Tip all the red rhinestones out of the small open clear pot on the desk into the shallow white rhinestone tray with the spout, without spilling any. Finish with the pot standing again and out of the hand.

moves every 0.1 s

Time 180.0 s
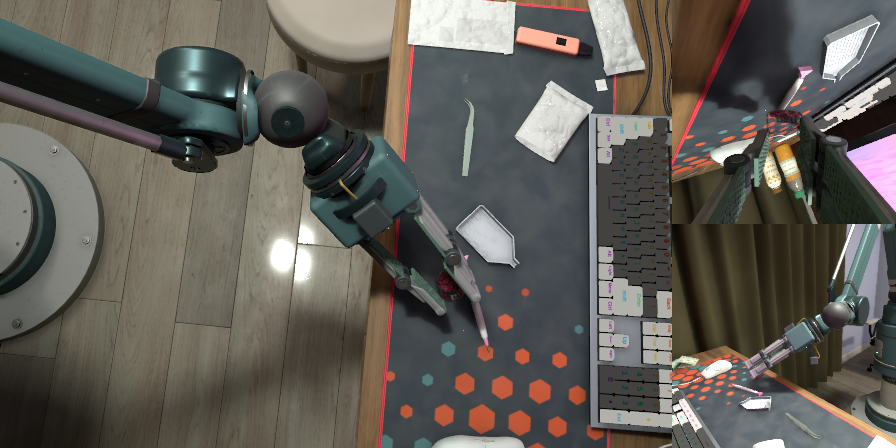C579 R540713276562553442578459546036e385564323

R524504539522505498500
R523506537523505498500
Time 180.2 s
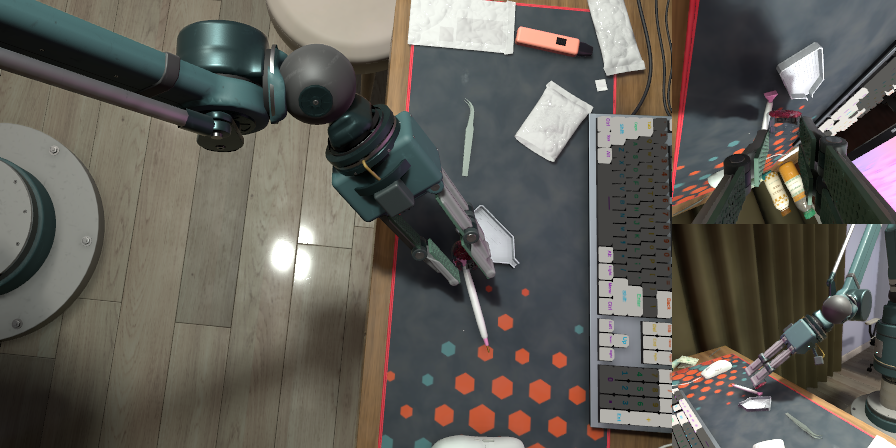C579 R545714284560561448580451534036e385564325

R519507533523506497500
R514508524523505496500
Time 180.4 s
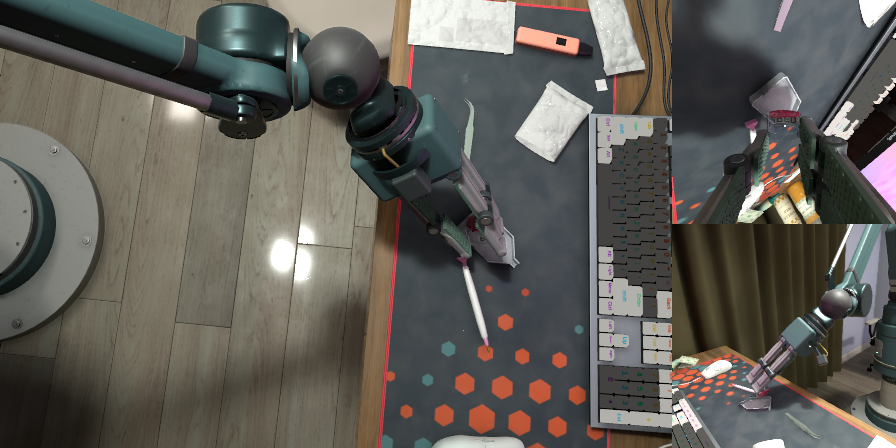C579 R550715292558568456581445521036e386565326

R510507515521504496500
R506504506517503497500
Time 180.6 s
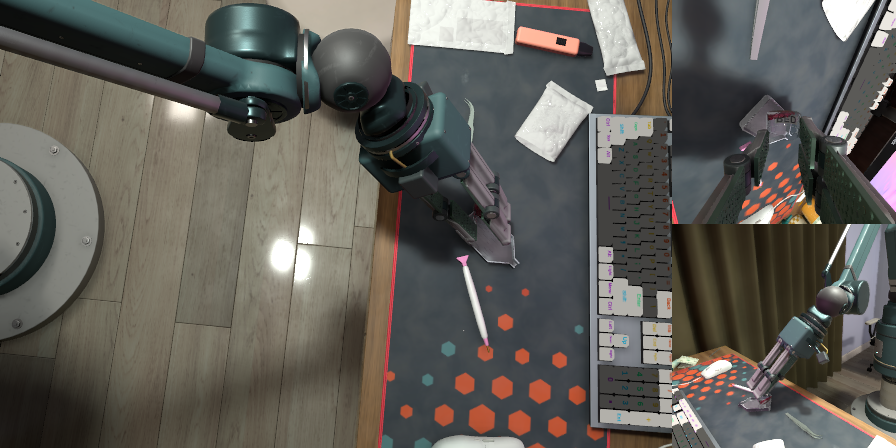C579 R552716296558573464580440508036e386565324

R502503502511502498500
R500502499506501498500
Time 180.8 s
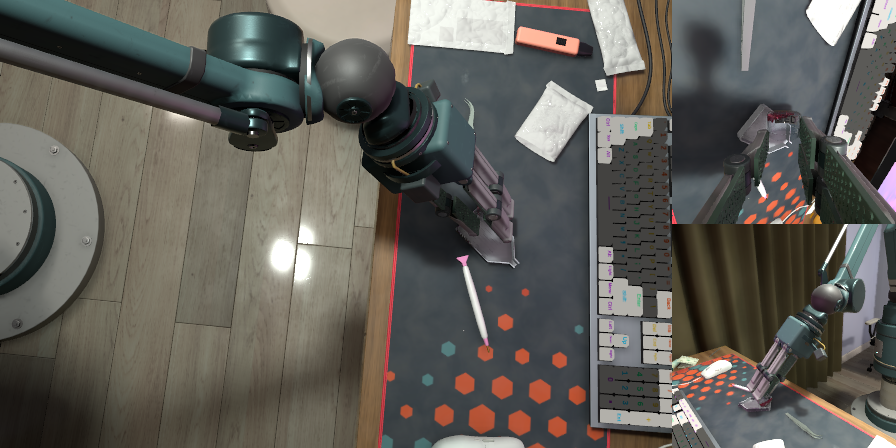C579 R552717297559575469579439501036e385564323

hold
R500500499
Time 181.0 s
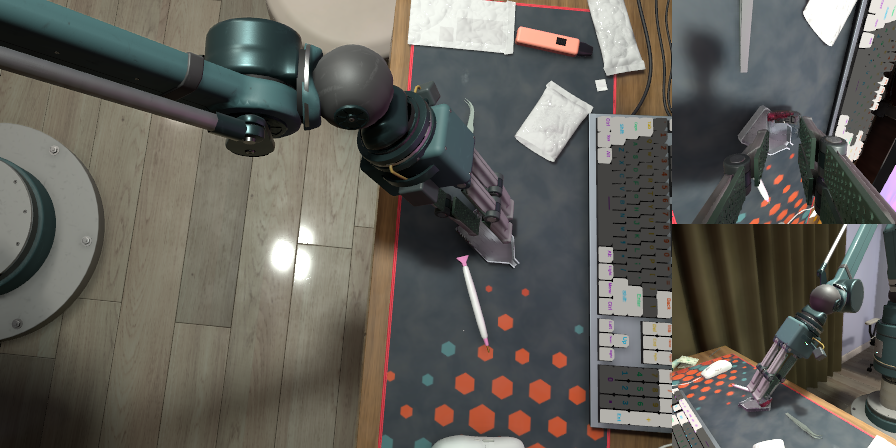C579 R552717297559575471578438500036e385564323

R500500500500499500500
hold
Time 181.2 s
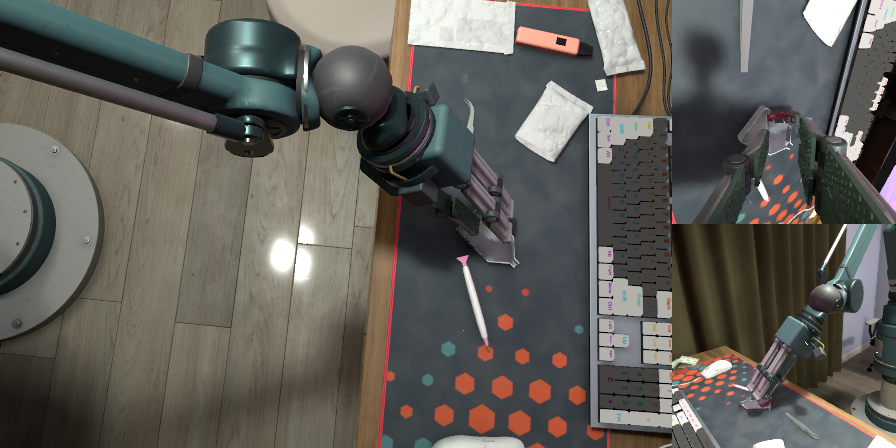C579 R552717297560575471578438500036e385564322

hold
hold
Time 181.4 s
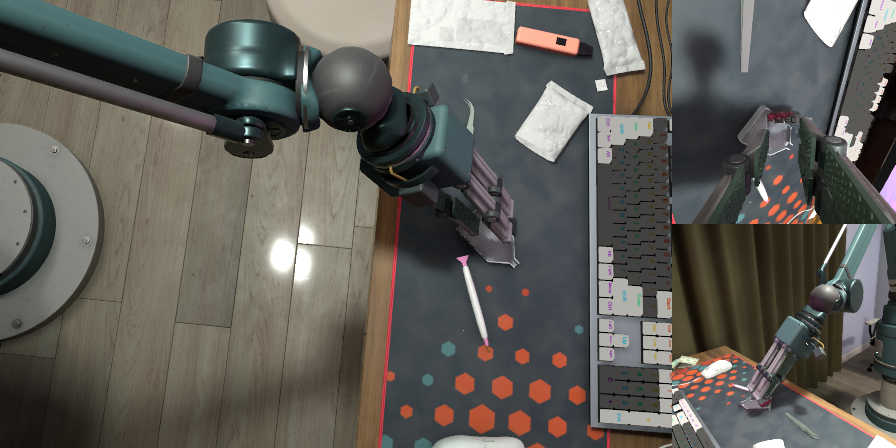C579 R552717297560575471578438501036e385564322

hold
R500500499503501499500
